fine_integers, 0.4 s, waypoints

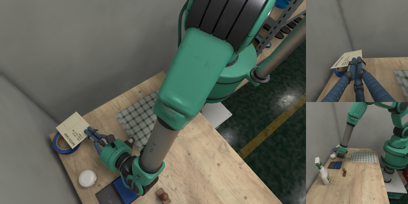R 727 -17 104, 24 -93 -28, -80 -35 48, 4. Camera 690 305 822, -31 -35 -88, -81 59 5
72694,-1721,10378,18019,-7530,8836,392

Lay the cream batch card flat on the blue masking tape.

77525,-2255,7203,18075,-7470,8945,0
